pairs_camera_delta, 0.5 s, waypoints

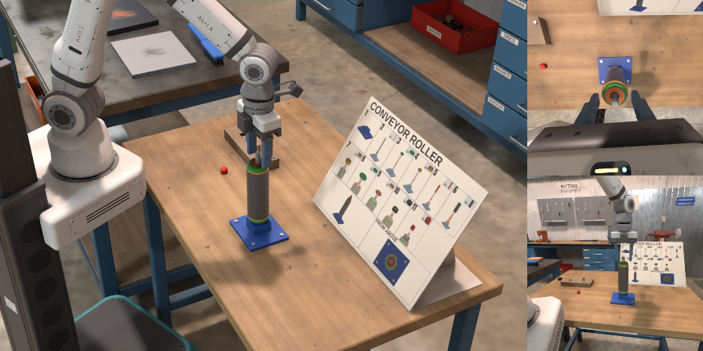R -10 -45 1642, 0 81 58, 51 50 -70, 53. Camera 1943, 0 -81 -59

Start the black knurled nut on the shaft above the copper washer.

position x=-5 y=-62 z=+25 rotation rx=+0.0 ry=-3.7 rz=-2.9
